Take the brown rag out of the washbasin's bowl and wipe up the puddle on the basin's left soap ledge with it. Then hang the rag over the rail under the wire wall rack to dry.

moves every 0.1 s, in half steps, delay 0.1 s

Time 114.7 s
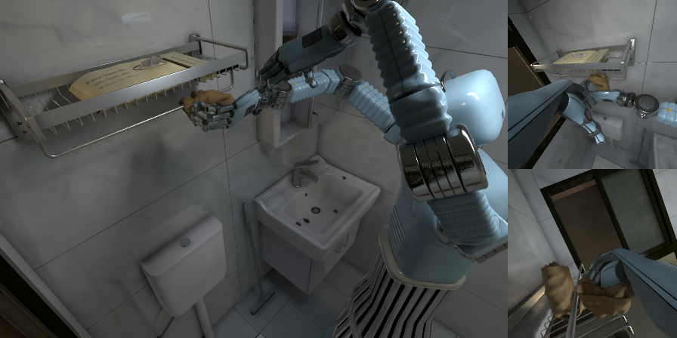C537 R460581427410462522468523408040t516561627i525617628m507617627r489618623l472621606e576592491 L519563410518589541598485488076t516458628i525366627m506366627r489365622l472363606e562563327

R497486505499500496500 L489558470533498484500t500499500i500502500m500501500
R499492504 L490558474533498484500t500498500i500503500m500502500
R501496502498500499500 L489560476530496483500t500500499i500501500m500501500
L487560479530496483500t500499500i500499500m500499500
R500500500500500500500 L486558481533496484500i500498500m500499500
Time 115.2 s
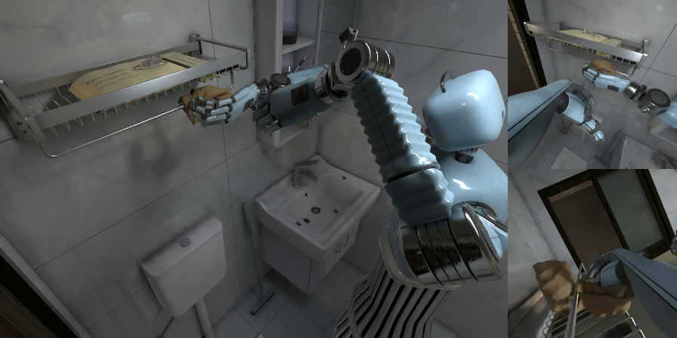C537 R459578428409466522470523407040t516561627i525617628m507617627r489618623l472621606e577588490 L517577403528570565596475485069t516455628i525370627m506369627r489367622l472364606e559580305

L485558486533496484500e517548445
L484558490531498484500
L484558494531496484500
L484560496532496482500
L484560496532496482500
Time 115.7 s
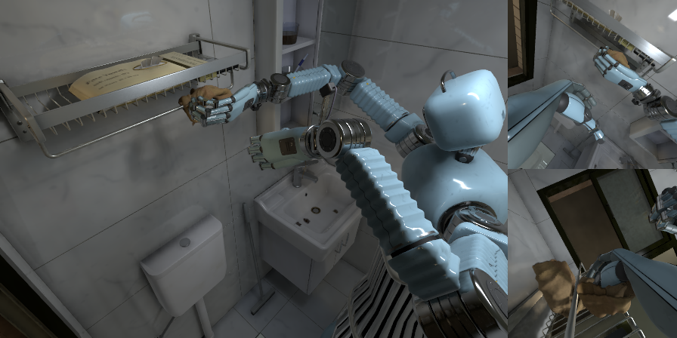C537 R459578428408466522470522407040t516561627i525617628m507617627r489618623l472621606e577588490 L513594400535539585591466478070t516455628i525368627m506368627r489367622l472364606e563594290

L484558496531496484500
L485558498531496484500
L485558500533496484500
L483558499533496484500
L485558498531496484500
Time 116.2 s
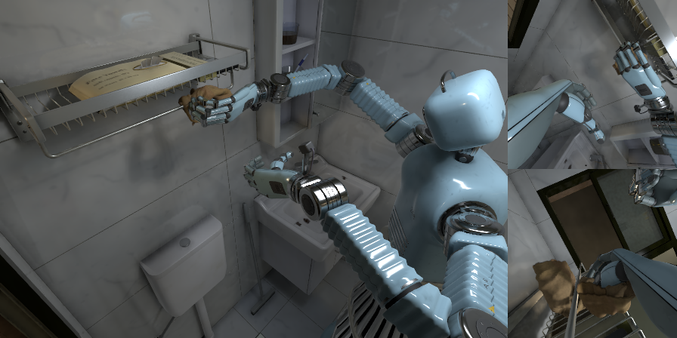C537 R459578428408466522470522407040t516561627i525617628m507617627r489618623l472621606e577588490 L508609400535504593586460469070t516455628i525368627m506368627r489367622l472364606e565607283

L485558500531496484500
L485556505531496484500
L482550510533496484500
L477544513533496484500
L472536519531496484500
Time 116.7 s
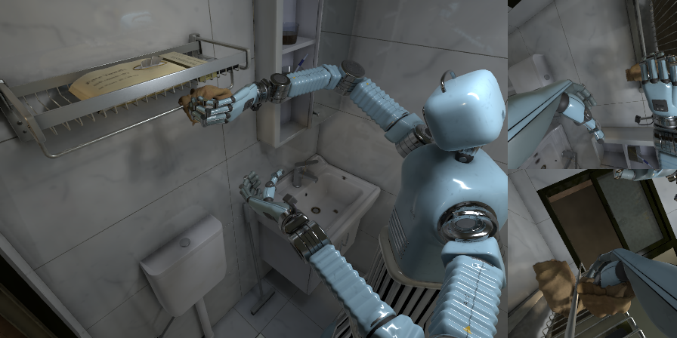C537 R459578428408466522470522407040t516561627i525617628m507617627r489618623l472621606e577588490 L503623401530470590581458459070t516455628i525368627m506368627r489367622l472364606e563624283

L470526526531496484500
L467516535532496482500
L464510540532496482500
L461506543533496484500
L459504546533496484500
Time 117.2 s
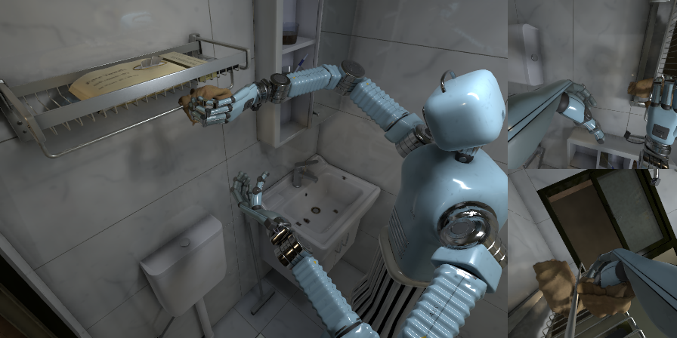C537 R459578428408466522470522407040t516561627i525617628m507617627r489618623l472621606e577588490 L494628409520439577576460449070t516455628i525368627m506368627r489367622l472364606e556650294

L460502548531496484500
L461500549531496484500
L461500551532496482500
L461498549532496482500
L461498549531496484500
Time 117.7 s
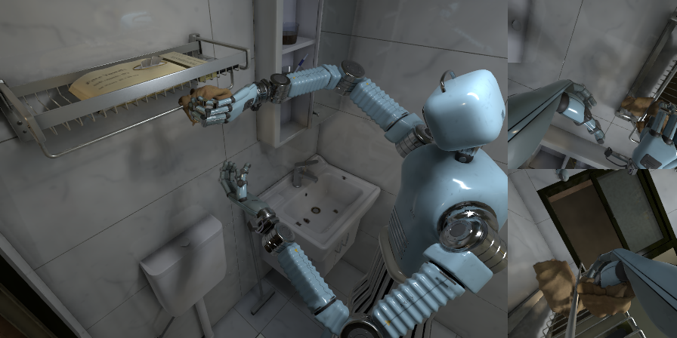C537 R459578428408466522470522407040t516561627i525617628m507617627r489618623l472621606e577588490 L481628421507416554572466440070t516455628i525368627m506368627r489367622l472364606e554674320

L461496549531496484500
L462492549529496485500
L464482548525496486500
L465470544522496489500e499478594
L466462541518498490500e487466575
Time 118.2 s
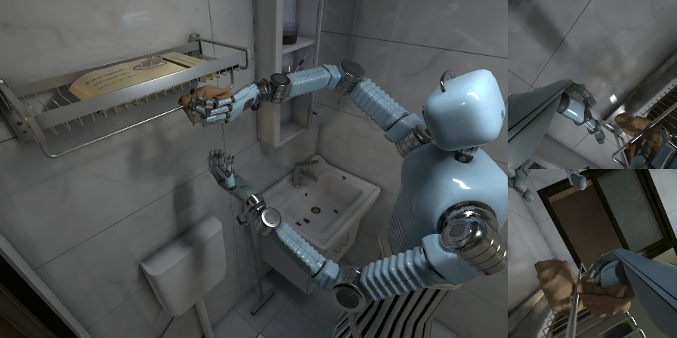C537 R459578428409466522470522407040t516561627i525617628m507617627r489618623l472621606e577588490 L470626432492404528570475434070t516455628i525368627m506368627r489367622l472364606e560685356

L466458539516498491500e481458562
L469456536515498493500e481454554
L482470524507500496500e488468531
L497486509e494488508
Le498498499
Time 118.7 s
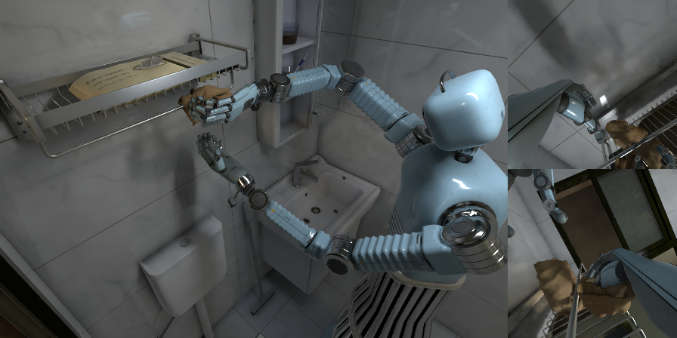C537 R459578429409466522470522407040t516561627i525617628m507617627r489618623l472621606e577588490 L461617441485402514570479431070t516455628i525368627m506368627r489367622l472364606e557675373

hold
hold
hold
hold
L502496499
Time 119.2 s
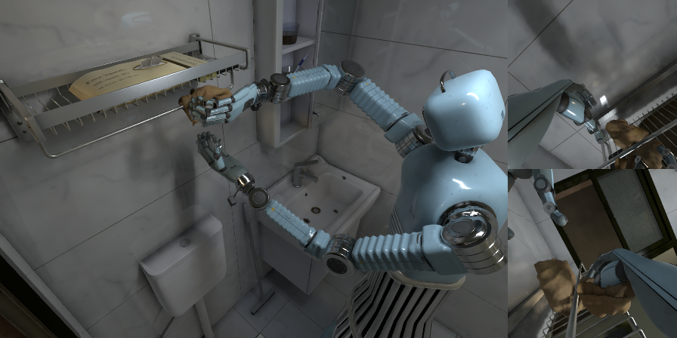C537 R459578428408466522470522407040t516561627i525617628m507617627r489618623l472621606e577588490 L461616442485402515570479431070t516455628i525368627m506368627r489367622l472364606e557675373

hold
L502498499
hold
hold
hold
L493482498502494501500t500490500i500505500m500505500r500510500l500510500
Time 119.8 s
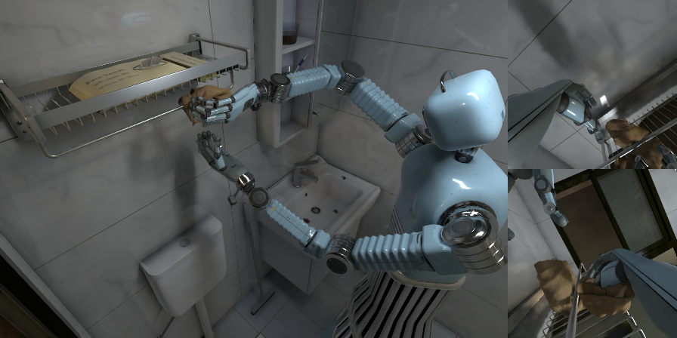C537 R459578428408466522470522407040t516561627i525617628m507617627r489618623l472621606e577588490 L461616442485402515570479431070t516455628i525368627m506368627r489367622l472364606e557675373

L486464496503488503500e494480521
L485458498503488503500t500496500i500505500m500505500r500505500l500505500e491476519
L487458498503488503500t500496500i500505500m500505500r500505500l500505500e492474521
L491462498502492501500t500496499i500505500m500505500r500505500l500505500
L495468497i500505500m500505500r500505500l500505500
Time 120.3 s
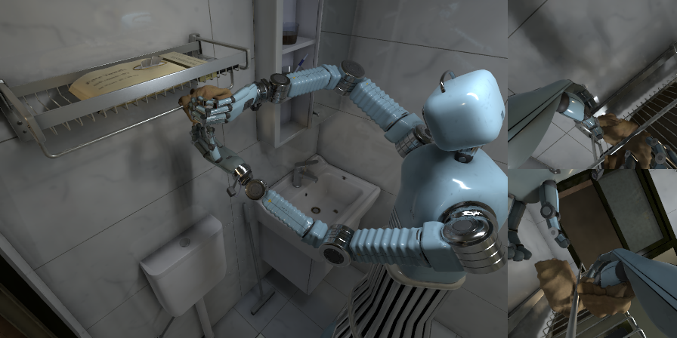C537 R459578428408466522470522407040t516561627i525617628m507617627r489618623l472621606e577588490 L458607441487402511576482437055t516446628i525374627m506374627r489376622l472374606e555670378

L497470497500498500500t500496499i500505500m500505500r500505500l500505500
L499470498t500495499i500505500m500505500r500505500l500505500
L500470500t500495499i500505500m500505500r500505500l500505500
L500472500t500495499i500505500m500505500r500505500l500505500
L502482499t499495500i500505500m500505500r500505500l500505500
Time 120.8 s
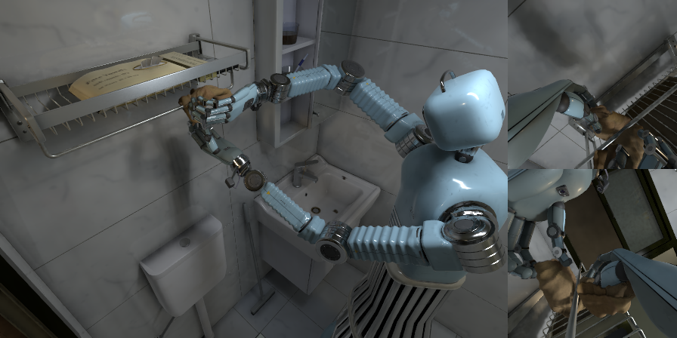C537 R459578428408466522470522407040t516561627i525617628m507617627r489618623l472621606e577588490 L457598441486402511577483439035t517435627i525383627m506383627r489386622l472384606e552666377

Lt499495501i500505500m500505500r500505500l500505500
Lt500495500i500505500m500505500r500505500l500505500
Lt500495499i500505500m500505500r500505500l500505500
Li500505500m500505500r500505500l500505500
Li500505500m500505500r500505500l500505500
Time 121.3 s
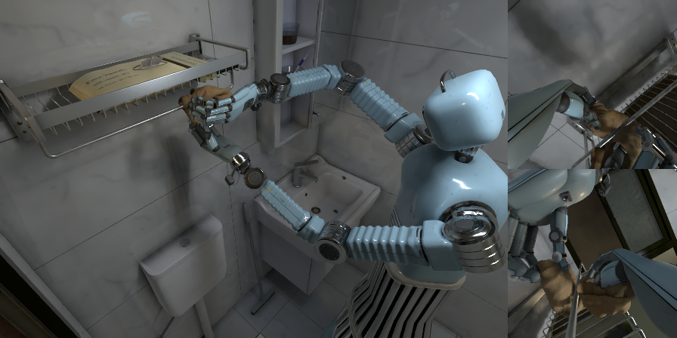C537 R459578428408466522470522407040t516561627i525617628m507617627r489618623l472621606e577588490 L457597441486402511577483439019t516427626i525391627m506391627r489394622l472392606e551665377

Li500505500m500505500r500505500l500505500
Li500505500m500505500r500505500l500505500
L500500500i500505500m500505500r500505500l500505500
Lt500506502i500505500m500505500r500505500l501506500
L501500498i500505500m500505500r500505500l501506500
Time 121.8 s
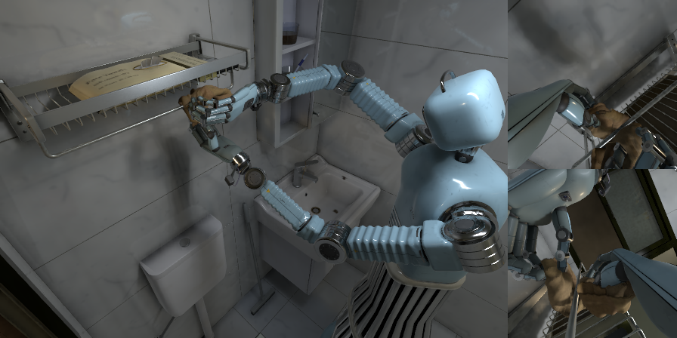C537 R459578428408466522470522407040t516561627i525617628m507617627r489618623l472621606e577588490 L457597441486402511577483439009t516426626i525400627m506399627r489402622l472401606e551665377

L501500498i500505500m500505500r500505500l500505500
Li500505500m500505500r500505500
Li500505500m500505500l500502500
Li500505500m500504500
Lt500498500i500501500m500499500
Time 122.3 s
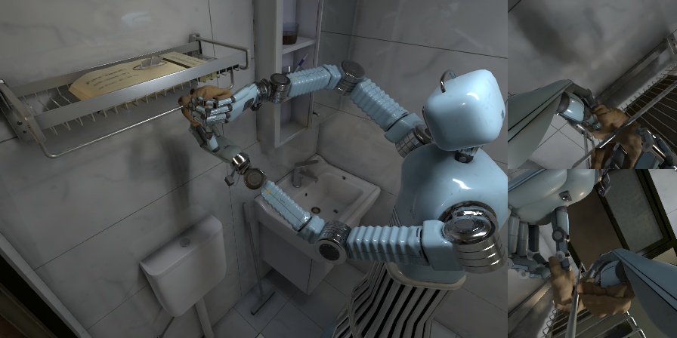C537 R459578428408466522470522407040t516561627i525617628m507617627r489618623l472621606e577588490 L457597440486402511577483439006t516431629i525408627m506408627r489409622l472407606e551665377

Lt501487496i499506498m500505499
Lt501480493i498509497m500507498
Lt501480492i497511497m500508498
hold
hold
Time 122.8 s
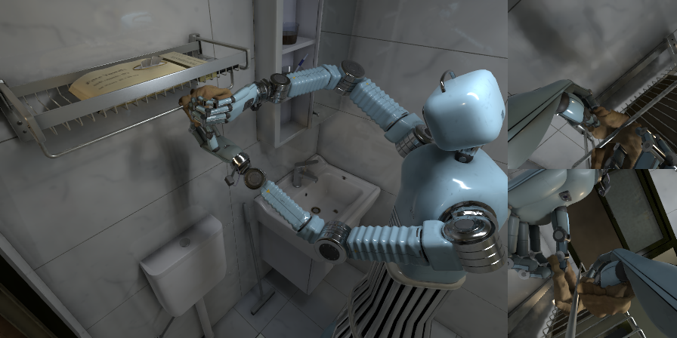C537 R459578428408466522470522407040t516561627i525617628m507617627r489618623l472621606e577588490 L457597441486402511577483439000t516424627i525411627m507410627r489410622l472407606e551665377

Li497510496
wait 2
L500502500
L500506500
L498508501
L498510501
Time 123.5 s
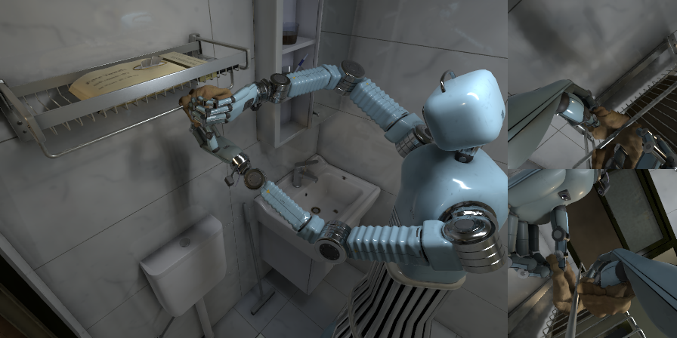C537 R459578428408466522470522407040t516561627i525617628m507617627r489618623l472621606e577588490 L457598441486402511577483439000t516424627i524410627m508410627r489410622l472407606e551665377

L500508500
L498508501
L498508501
L498510501e499502498
L501510502e499502496
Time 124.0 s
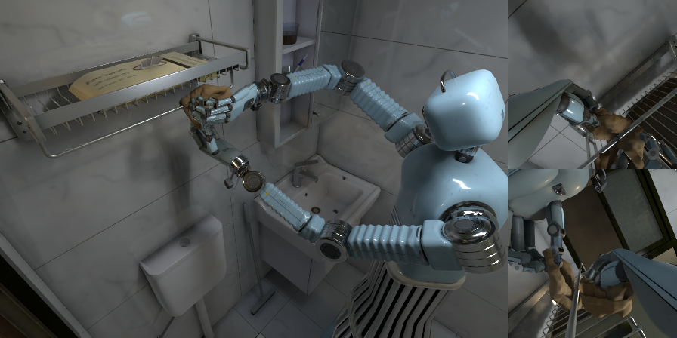C537 R459578428408466522470522407040t516561627i525617628m507617627r489618623l472621606e577588490 L456600441486402511577483439000t516424627i524410627m508410627r489410622l472407606e552665379

L500508500
L498508501
L498510501
L498508501
L498508501
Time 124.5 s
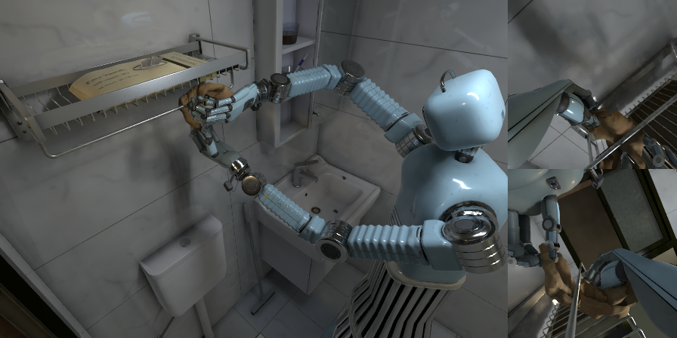C537 R459578428408466522470522407040t516561627i525617628m507617627r489618623l472621606e577588490 L455603442486402511577483439000t516424627i524410627m508410627r489410622l472407606e553665378

L500506500
L502502499
hold
hold
hold
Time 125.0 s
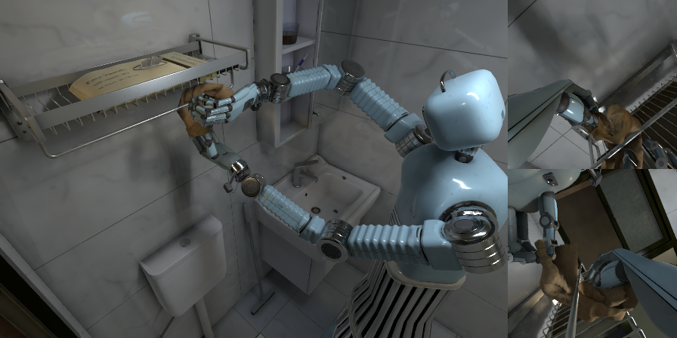C537 R459578428408466522470522407040t516561627i525617628m507617627r489618623l472621606e577588490 L455605442486402511577483439000t516424627i524410627m508410627r489410622l472407606e553666379

hold
hold
hold
hold
hold
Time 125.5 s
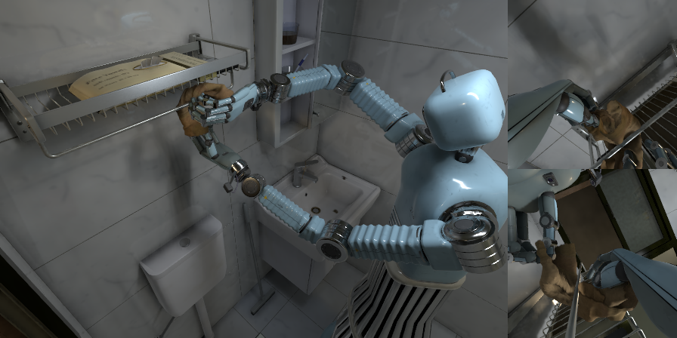C537 R459578428408466522470522407040t516561627i525617628m507617627r489618623l472621606e577588490 L455605442486402511577483439000t516424627i524410627m508410627r489410622l472407606e553666379

hold
hold
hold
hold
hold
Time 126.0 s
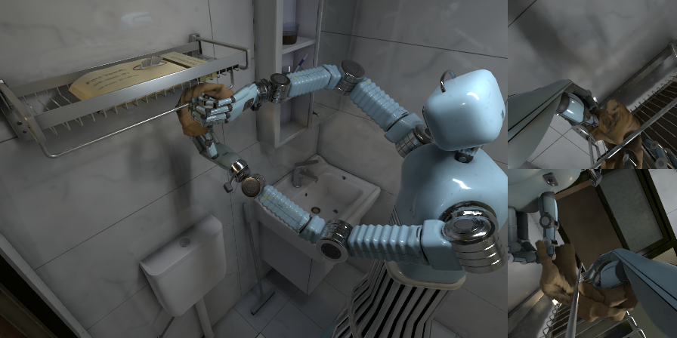C537 R459578428408466522470522407040t516561627i525617628m507617627r489618623l472621606e577588490 L455605442486402511577483439000t516424627i524410627m508410627r489410622l472407606e553666379

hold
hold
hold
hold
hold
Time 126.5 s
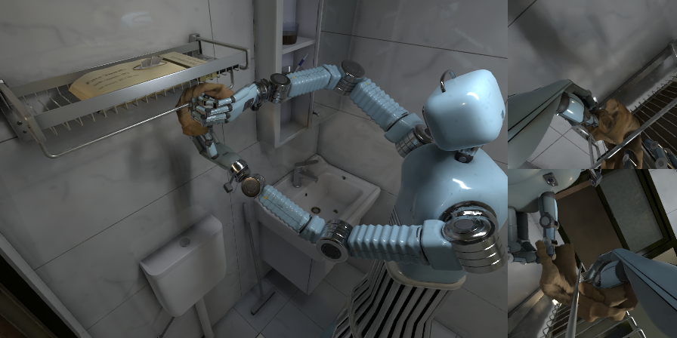C537 R459578428408466522470522407040t516561627i525617628m507617627r489618623l472621606e577588490 L455605442486402511577483439000t516424627i524410627m508410627r489410622l472407606e553666379

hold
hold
R507506494501502504500
R512514490504504507500
R512516490504504507500
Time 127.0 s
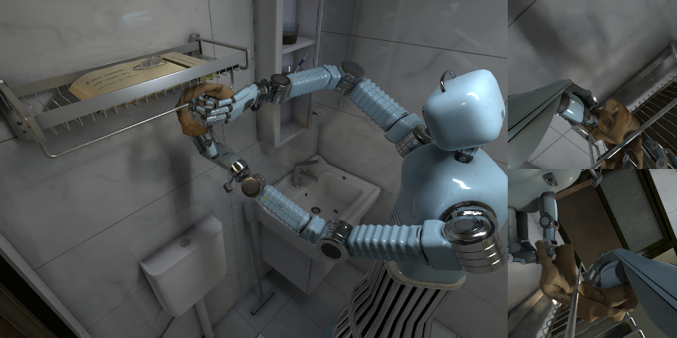C537 R460578428409466522469522407040t516561627i525617628m507617627r489618623l472621606e577589491 L455605442486402511577483439000t516424627i524410627m508410627r489410622l472407606e553666379

R512516490502504508500
R514516490502504508500
R514516490504504507500
R516518489503504510500
R515520487503504510500
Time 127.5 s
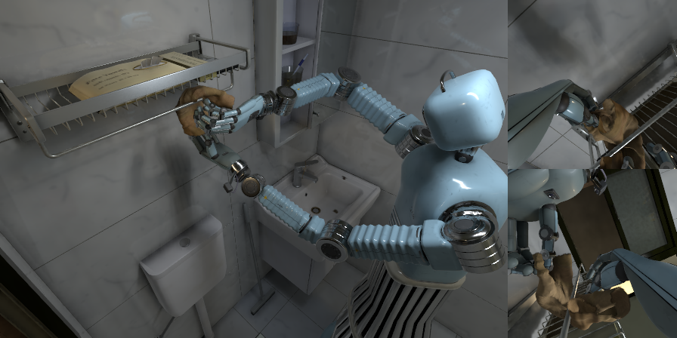C537 R463583425412459524464523409040t516561627i525617628m507617627r489618623l472621606e576595493 L455605442486402511577483439000t516424627i524410627m508410627r489410622l472407606e553666379

R513520488502504508500
R516520489502502508500
R516520489502502508500
R516518489502504508500
R521516487503506510500
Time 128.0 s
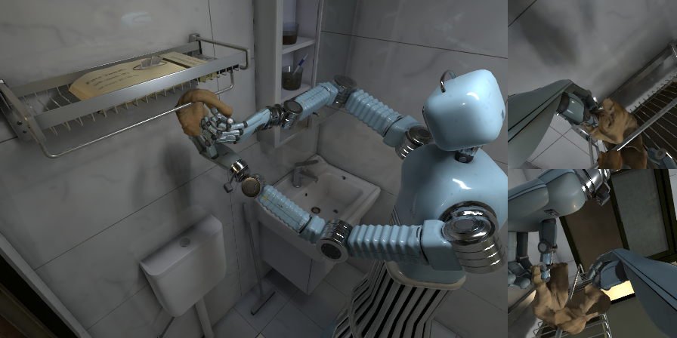C537 R468589422417450526459522412040t516561627i525617628m507617627r489618623l472621606e575603495 L455605442486402511577483439000t516424627i524410627m508410627r489410622l472407606e553666379

R525516484503506511500
R526518484502506512500
R527518486501508510500
R527516486503508510500
R525514486503506510500
